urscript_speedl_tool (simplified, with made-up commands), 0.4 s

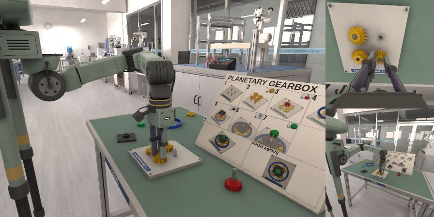R -9 307 593, 0 100 0, 50 0 -86, 20. Base. Camera 354, 0 27 96, 100 0 0

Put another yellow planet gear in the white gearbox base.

speedl(in_tool([-0.001, 0.001, 0.001, 0.00, 0.00, 0.00]), a=5)
rq_move(183)
set_base([0.000, 0.000, 0.000])
